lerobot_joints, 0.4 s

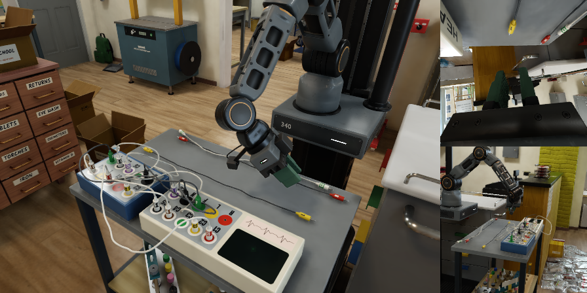R joints 2 41 98 42 70 39, 486 102 969, -28 64 -72, -92 -39 1, 21. Torso joints 558. Base. Camera 1004 283 1372, -69 -50 -53, -59 81 1
{"j1.pos": 2.2, "j2.pos": 40.8, "j3.pos": 98.4, "j4.pos": 41.9, "j5.pos": 69.8, "j6.pos": 39.4, "grip.pos": 23, "t1.pos": 557.7, "forward.pos": 0.0, "left.pos": 0.0, "turn_left.pos": 0.0}

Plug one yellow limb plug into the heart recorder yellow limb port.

{"j1.pos": 3.4, "j2.pos": 45.9, "j3.pos": 105.9, "j4.pos": 61.2, "j5.pos": 66.6, "j6.pos": 30.1, "grip.pos": 23, "t1.pos": 557.7, "forward.pos": 0.0, "left.pos": 0.0, "turn_left.pos": 0.0}
